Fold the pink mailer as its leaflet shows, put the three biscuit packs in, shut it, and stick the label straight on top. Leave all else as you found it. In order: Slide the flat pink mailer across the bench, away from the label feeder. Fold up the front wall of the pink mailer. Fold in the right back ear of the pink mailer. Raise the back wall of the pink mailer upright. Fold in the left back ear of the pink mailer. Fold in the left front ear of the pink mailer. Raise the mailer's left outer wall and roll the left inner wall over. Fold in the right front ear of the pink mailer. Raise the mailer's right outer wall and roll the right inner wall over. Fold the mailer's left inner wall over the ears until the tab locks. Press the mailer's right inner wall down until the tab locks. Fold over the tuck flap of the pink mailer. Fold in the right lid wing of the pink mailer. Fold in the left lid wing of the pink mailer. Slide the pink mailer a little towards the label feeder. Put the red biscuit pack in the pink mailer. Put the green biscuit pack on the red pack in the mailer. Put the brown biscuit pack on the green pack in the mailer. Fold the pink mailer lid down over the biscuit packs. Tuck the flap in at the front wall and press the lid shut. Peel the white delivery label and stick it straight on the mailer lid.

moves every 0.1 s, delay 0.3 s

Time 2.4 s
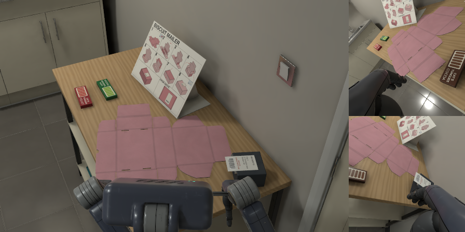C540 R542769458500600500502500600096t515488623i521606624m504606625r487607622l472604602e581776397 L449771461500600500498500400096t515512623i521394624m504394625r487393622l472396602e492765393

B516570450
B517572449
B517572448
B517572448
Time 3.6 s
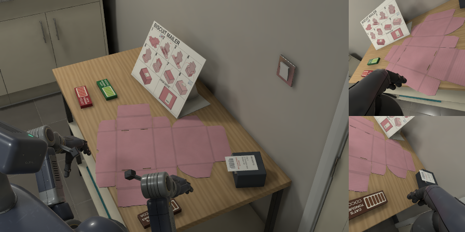C540 R499769463500600500545500589096t515488623i521606624m504606625r487607622l472604602e506776392 L418771506500600500455500411096t515512623i521394624m504394625r487393622l472396602e425765428

B515568452
B515566452
L499499499 B515565453
B514563455
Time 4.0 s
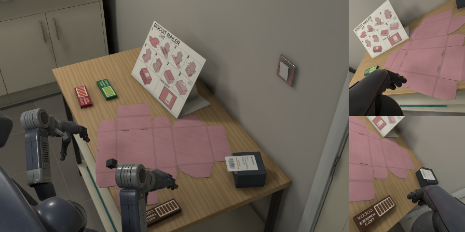C540 R485769470500600500560500580096t515488623i521606624m504606625r487607622l472604602e481776398 L412771527500600500440500420096t515512623i521394624m504394625r487393622l472396602e407765446

B514561457
B513559458
B513557460
B512554461
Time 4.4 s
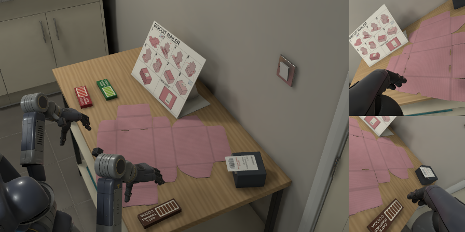C540 R475769476500600500570500572096t515488623i521606624m504606625r487607622l472604602e460776407 L410771542500600500430500428096t515512623i521394624m504394625r487393622l472396602e394765465

B511552463
B510549465
B510546467
B510544469
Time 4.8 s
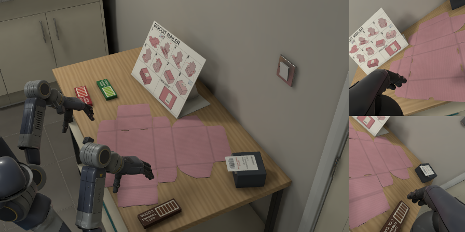C540 R466769484500600500578500562096t515488623i521606624m504606625r487607622l472604602e442776417 L410771558500600500422500438096t515512623i521394624m504394625r487393622l472396602e384765483

B509541472
B508537474
B507534476
B506531478
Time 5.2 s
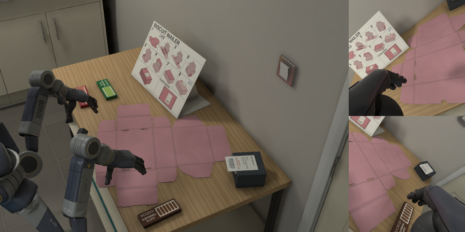C540 R459769492500600500585500553096t515488623i521606624m504606625r487607622l472604602e429776427 L412770571500600500415500447096t515512623i521394624m504394625r487393622l472396602e378765499

B505527480
B504524483
B504520486
B503516488
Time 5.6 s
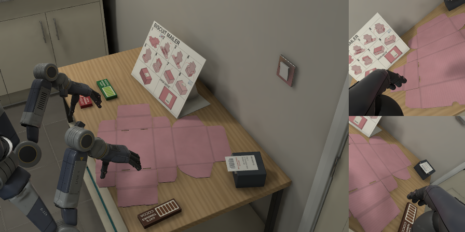C540 R455769497500600500588500548096t515488623i521606624m504606625r487607622l472604602e420776435 L413771579500600500412500452096t515512623i521394624m504394625r487393622l472396602e374765511

B503513491
B502510493
B501506496
hold
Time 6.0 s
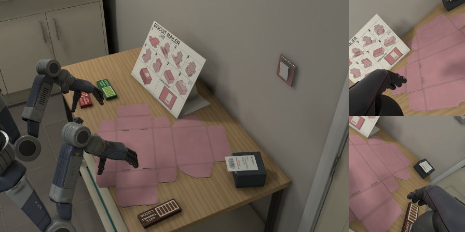C540 R453769501500600500590500543096t515488623i521606624m504606625r487607622l472604602e415776440 L415771585500600500410500457096t515512623i521394624m504394625r487393622l472396602e373765518

hold
hold
hold
hold
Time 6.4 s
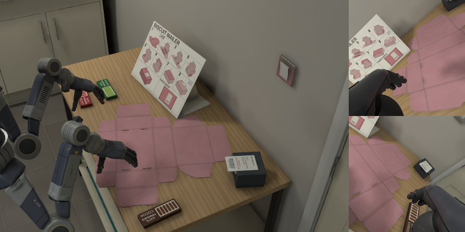C540 R452769502500600500591500542096t515488623i521606624m504606625r487607622l472604602e413776442 L415771586500600500409500458096t515512623i521394624m504394625r487393622l472396602e372765520

hold
L499499500
L502498500500500499500
L506495500500501498500
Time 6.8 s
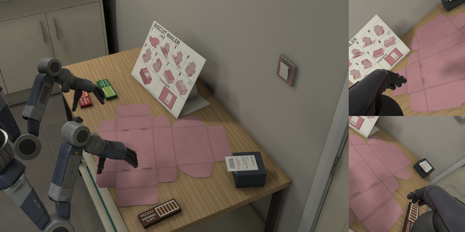C540 R452769501500600500591500542096t515488623i521606624m504606625r487607622l472604602e413776442 L415771586500600500409500458096t515512623i521394624m504394625r487393622l472396602e372765520

L511492501501502497500e504500506
L516489501502502496500e505502509
L520486500502503494500e506500510
L524482500501503493500e509499511
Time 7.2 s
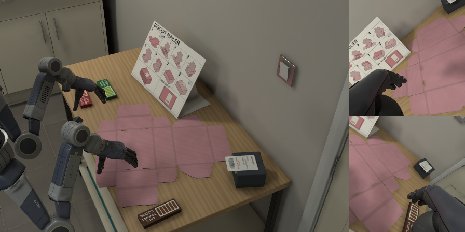C540 R452769501500600500591500542096t515488623i521606624m504606625r487607622l472604602e413776442 L417769586502600500409502459096t515512623i521394624m504394625r487393622l472396602e373765520

L527479499502504493500e510499514
L530477498503505493500e510499516
L532475497503505492500e510499518
L533474496503505492500e510499520
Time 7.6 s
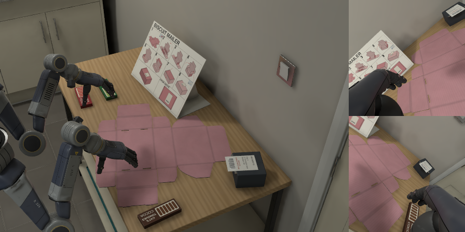C540 R452769501500600500591500542096t515488623i521606624m504606625r487607622l472604602e413776442 L428762586510599503408510463096t515512623i521394624m504394625r487393622l472396602e376765525

L533474495503506492500e511499522
L533474494503506493500e511498525
L532476493504506494500e510498527
L531479492504506495500e508498529
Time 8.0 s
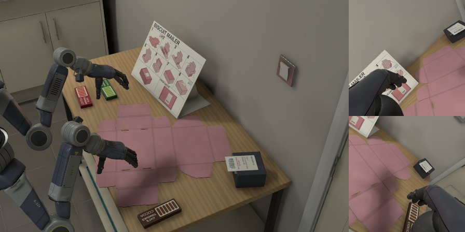C540 R452769501500600500591500542096t515488623i521606624m504606625r487607622l472604602e413776442 L443751585521598506407522471096t515512623i521394624m504394625r487393622l472396602e380764533

L530485491504506497500e507498531
L528491492504506499500e506497533
L526497494504506501500e505497535
L524502495504505502500e503495536
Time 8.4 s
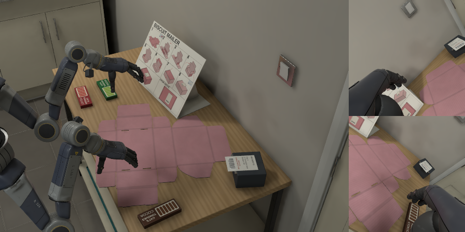C540 R452769501500600500591500542096t515488623i521606624m504606625r487607622l472604602e413776442 L458741582528595510406530482096t515512623i521394624m504394625r487393622l472396602e385763544

L522507497504505503500e502494537
L520511499503506505500e501492538
L517512501502506505500e500488539
L515512503501507505500e499485539
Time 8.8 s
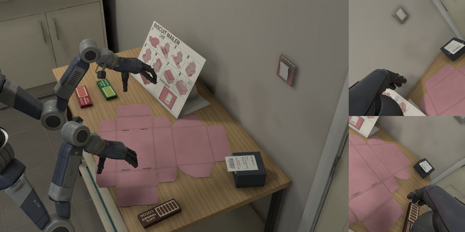C540 R452769501500600500591500542096t515488623i521606624m504606625r487607622l472604602e413776442 L470741579526595514404527491096t515512623i521394624m504394625r487393622l472396602e387761559

L512511505501508505500e498482539
L509511509500508506500e497479539
L505511514499507506500e495477538
L501511519498505506500e492476537
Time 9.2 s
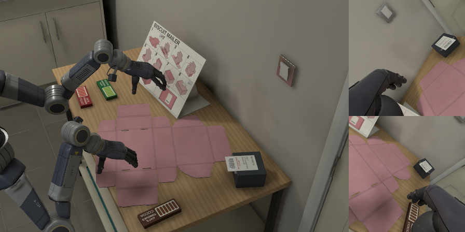C540 R452769501500600500591500542096t515488623i521606624m504606625r487607622l472604602e413776442 L478747580519597516402519502096t515512623i521394624m504394625r487393622l472396602e387756576

L497511525497503507500e490475534
L494511531496501507500e489474532
L491511535496499506500e488476529
L489511538496496506500e486477526
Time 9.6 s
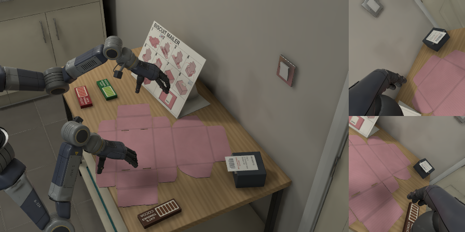C540 R452769501500600500591500542096t515488623i521606624m504606625r487607622l472604602e413776442 L480753587509599513401508510096t515512623i521394624m504394625r487393622l472396602e385746593

L487509539496495505500e486478523
L486507539496494504500e486480520
L485506537496493504500e487483516
L485504535497493503500e488484514
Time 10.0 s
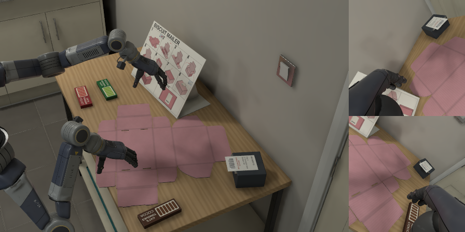C540 R452769502500600500591500542096t515488623i521606624m504606625r487607622l472604602e413776442 L476758603499600508400498507096t515512623i521394624m504394625r487393622l472396602e379735606

L487502531498494502500e489486511
L488501526498495502500e492490507
L490501520499496501500e495493505
L493500514499496500500e496494504
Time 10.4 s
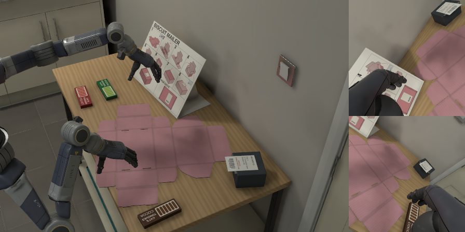C540 R452769502500600500591500542096t515488623i521606624m504606625r487607622l472604602e413776442 L469761619493600502400493497096t515512623i521394624m504394625r487393622l472396602e372728614

L496499507e499495502
hold
hold
hold
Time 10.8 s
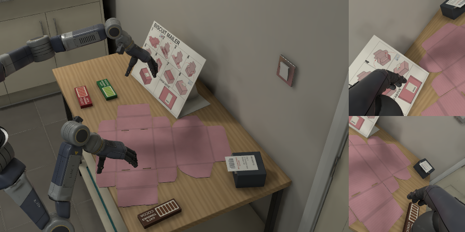C540 R452769502500600500591500542096t515488623i521606624m504606625r487607622l472604602e413776442 L466761627492600499401492491096t515512623i521394624m504394625r487393622l472396602e369724617

hold
hold
L497499498
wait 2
L499499499
hold
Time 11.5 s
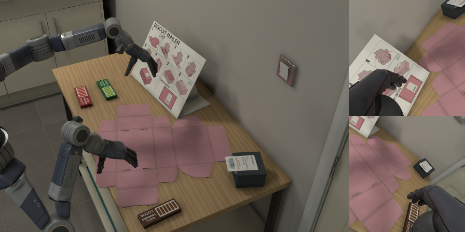C540 R452769502500600500591500542096t515488623i521606624m504606625r487607622l472604602e413776442 L466761627492600499401492491096t515512623i521394624m504394625r487393622l472396602e368723618

hold
R502500500500501500500
R508500502499503501500
R518499505498506503500e521486502
R527497509498509504500e529478502
R532494511499512504500e532473506
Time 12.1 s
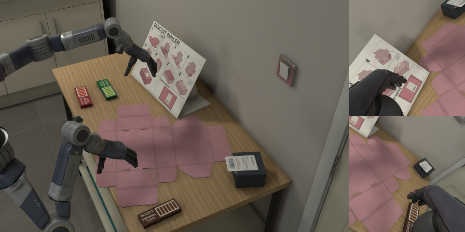C540 R453769502500600500591500542096t515488623i521606624m504606625r487607622l472604602e413776442 L465761627492600499401492491096t515512623i521394624m504394625r487393622l472396602e368723618

R534490512499514503500e532470509
R533486512500514502500e529470511
R527485510500512500500e523473511
R519487508501509500500e516480509
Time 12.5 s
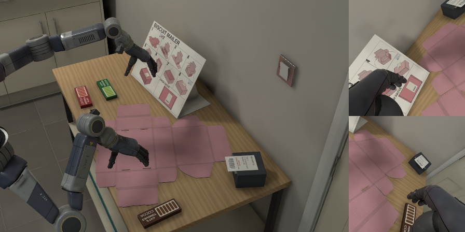C540 R463768505494600497595507529096t515488623i521606624m504606625r487607622l472604602e424767444 L466761627492600499401492491096t515512623i521394624m504394625r487393622l472396602e368724618

R510492504501506500500e509488505
R503497501
hold
hold
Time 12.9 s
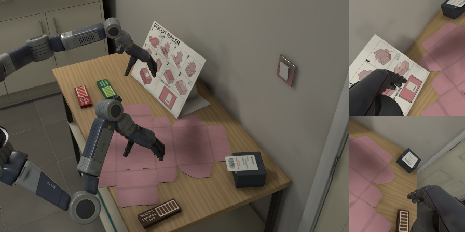C540 R476762510491600499599509512096t515488623i521606624m504606625r487607622l472604602e435755448 L466761627492600499401492491096t515512623i521394624m504394625r487393622l472396602e368724618

hold
R499499499
hold
R498499498
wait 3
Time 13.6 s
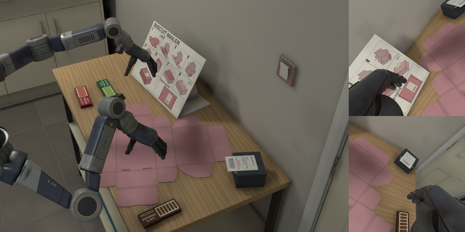C540 R477761511491600499599509509096t515488623i521606624m504606625r487607622l472604602e436754449 L465761627492600499401492491096t515512623i521394624m504394625r487393622l472396602e368724618

R499501500 L499501499
R499506500e501506501 L499506499e503506498
R499513499e501514501 L499513499e503513498
R499519499e501519501 L499519499e503519498
R500523500e499522500 L499523500e503522498
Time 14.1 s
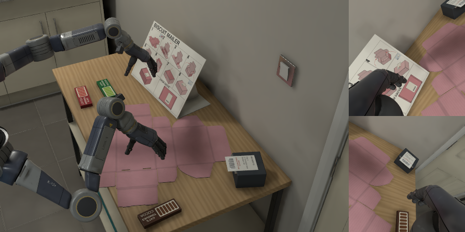C540 R477761511491600499599509509096t515488623i521606624m504606625r487607622l472604602e435754448 L465761627492600499401492491096t515512623i521394624m504394625r487393622l472396602e368724618

R499524500e498523500 L498524500e502523498
R499521499e499521500 L498521499e502520498
R499519499e500519500 L499519499e503519498
R499517499e501518501 L499517499e503518498
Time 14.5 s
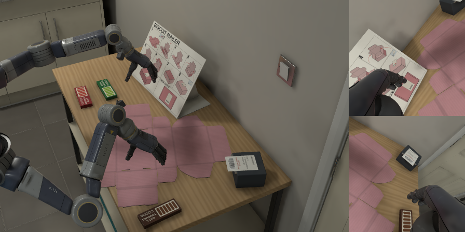C540 R477770511491600499599509509096t515488623i521606624m504606625r487607622l472604602e435762448 L466770627492600499401492491096t515512623i521394624m504394625r487393622l472396602e368732618

R499518499e501519501 L499517499e503518498
R499519500e501519501 L499518499e503519498
R499519500e501519501 L499519499e503519498
R499519499e500520501 L499519499e503520498
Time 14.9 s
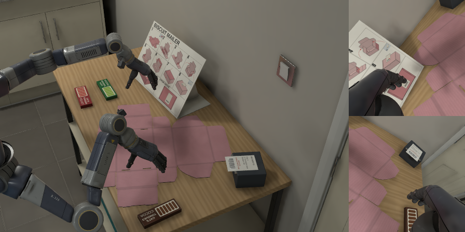C540 R477779511491600499599509509096t515488623i521606624m504606625r487607622l472604602e435771448 L465779627492600499401492491096t515512623i521394624m504394625r487393622l472396602e368741618

R499519499e500520501 L499519500e503520498
R499518499e501518501 L498518499e503519498
R500517500e501518501 L498518499e502518499
R500516500e502517501 L499516499e503517499
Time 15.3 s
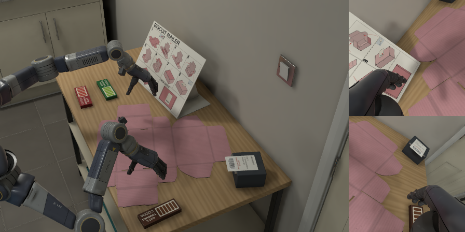C540 R476788511491600499599509509096t515488623i521606624m504606625r487607622l472604602e435780448 L466788627492600499401492491096t515512623i521394624m504394625r487393622l472396602e368749618

R499512500e503515501 L499512500e504515498
R499506499e502508501 L499505499e504508499
hold
hold
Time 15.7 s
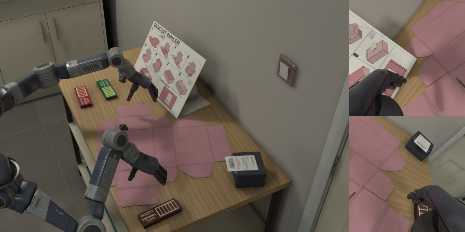C540 R477795511491600499599509509096t515488623i521606624m504606625r487607622l472604602e435789448 L465795627492600499401492491096t515512623i521394624m504394625r487393622l472396602e368758618

hold
L499501500
hold
R499505500 L498505500
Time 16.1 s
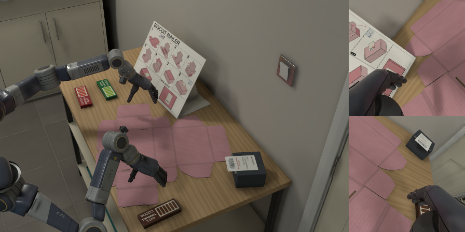C540 R477797511491600499599509509096t515488623i521606624m504606625r487607622l472604602e436790449 L465797627492600499401492491096t515512623i521394624m504394625r487393622l472396602e368760618

R498512500 L498512500
R498519501 L498519501500499501500
R499524501500499499500 L497524501
R499523501 L497523501
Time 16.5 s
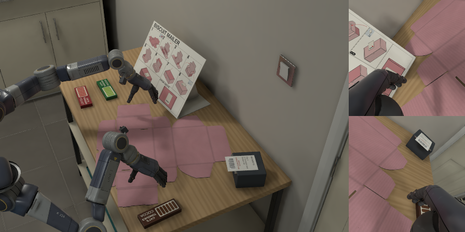C540 R477798511491600499599509509096t515488623i521606624m504606625r487607622l472604602e435791448 L465798627492600499401492491096t515512623i521394624m504394625r487393622l472396602e368760618

R498516501 L497516501
R499509500 L498508500
hold
R499500499 L499500499
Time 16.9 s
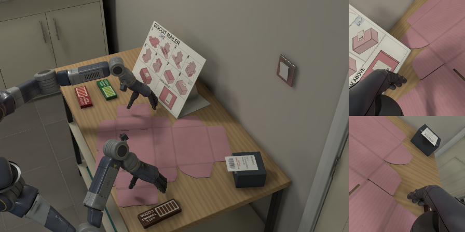C540 R476808511491600499599509510096t515488623i521606624m504606625r487607622l472604602e431797447 L465808628491600499401491490096t515512623i521394624m504394625r487393622l472396602e367765618

hold
hold
R499500500 L499500500
R499502500 L499502500
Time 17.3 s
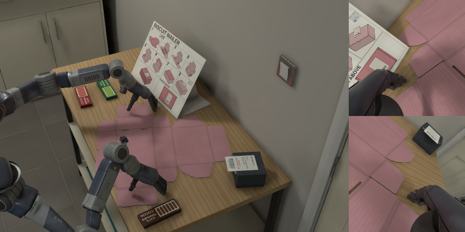C540 R476810511492600499599508510096t515488623i521606624m504606625r487607622l472604602e430798447 L464810628491600499401491490096t515512623i521394624m504394625r487393622l472396602e366767618

R500503499 L499503499
R500503499 L499502499
R499503499 L499503499
R499503500 L499504500
R500504500 L499505500
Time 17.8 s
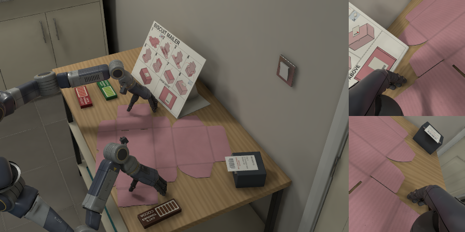C540 R476811511492600499599508510096t515488623i521606624m504606625r487607622l472604602e429799447 L464811628491600499401491490096t515512623i521394624m504394625r487393622l472396602e366767618

R500500500 L500500500
L499499499500500501500
hold
Lm500499500
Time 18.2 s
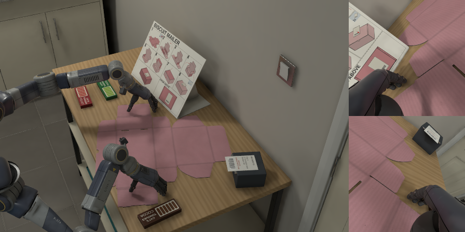C540 R476812511493600499599507510096t515488623i521606624m504606625r487607622l472604602e429799447 L464811628492600499401492490096t515512623i521394624m504394625r487393622l472396602e366768618

hold
hold
R494500499500500501500 L494500499500500501500
R488500498 L489500498
R485500496500501501500m500499501 L486501496m501501501
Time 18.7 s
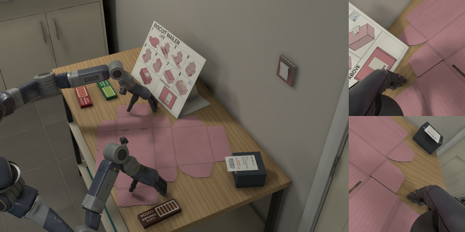C540 R476811511492600499599508510096t515488623i521606624m504606625r487607622l472604602e429799447 L464811628492600499401492490096t515512623i521394624m504394625r487393622l472396602e366768618

R484500494m500498501 L485500493
R484500491 L484500491
R484501489 L483501489m500503501
R483501488m500497500 L482501488
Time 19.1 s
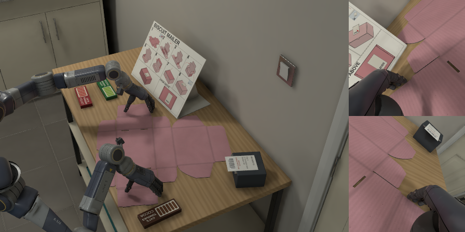C540 R472811510492600499599508509096t515488623i521606624m504608625r487607622l472604602e428800446 L460811627491600499401491490096t515512623i521394624m504391625r487393622l472396602e362769619

R482500488 L482501487m500504501e487503505
R483500488m500496501 L482501487m500504500e486501505
R485500489500499501500 L482500488e488504503
R490500491500497501500 L480500490499498501500e486505503
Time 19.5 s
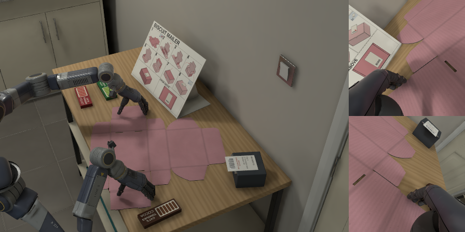C540 R465811506492600499599508509096t515488623i521606624m504607625r487607622l472604602e424804444 L453811622492600500401492490096t515512623i521394624m504392625r487393622l472396602e355772622

R496501494500495501500 L477500492500495501500m501503500
R499501496500494501500m499498500 L475500492500494501500
R499501496500494501500 L474500492500494501500m500502501
R499501496500494500500 L473500492500494501500
